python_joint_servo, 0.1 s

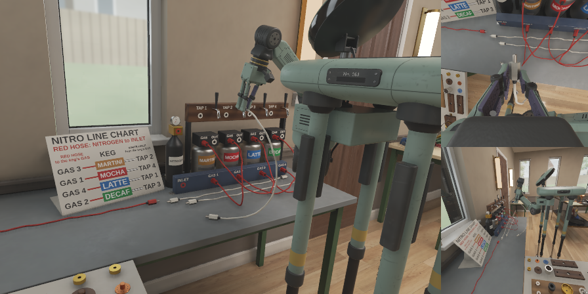R joints 47 112 -30 119 130 -115 88, 477 99 1156, 23 14 -96, 11 -99 -12, 19. Torso joints 600. Base. Camera -389 707 1271, 83 -49 -25, -50 -87 5
arm.servo_j([0.823, 1.949, -0.530, 2.079, 2.269, -2.009, 1.535])
arm.gripper.move(0.019)
torso.move(0.600)
base.move(0.000, 0.000, 0.000)

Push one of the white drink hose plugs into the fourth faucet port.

arm.servo_j([1.055, 1.913, -0.524, 2.089, 2.311, -2.017, 1.343])
arm.gripper.move(0.000)
